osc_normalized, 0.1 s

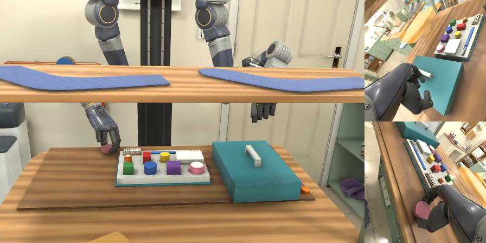R 366 -176 28, 0 0 -100, 77 64 0, 40, tips 15 18 124, 24 73 125, 6 73 125, -10 40 64, -21 39 58. L 455 310 151, 0 0 -100, -82 58 0, 11, tips 18 -28 107, 17 -66 108, 6 -44 74, -10 -40 66, -21 -39 60. Base. Camera 1468 -67 541, -93 12 -35, 11 99 4

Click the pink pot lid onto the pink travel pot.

[0.021, 0.036, 0.079, 0.000, 0.000, 0.000, 0.47, -0.005, -0.039, 0.012, 0.004, 0.016, 0.005, -0.001, 0.011, 0.005, 0.000, 0.000, -0.008, 0.004, 0.000, -0.014, 0.000, 0.000, 0.000, 0.000, 0.000, 0.000, 0.76, 0.000, 0.000, 0.000, 0.000, 0.000, 0.000, 0.000, 0.000, 0.000, 0.000, 0.000, 0.000, 0.000, 0.000, 0.000, 0.000, 0.000, 0.000]
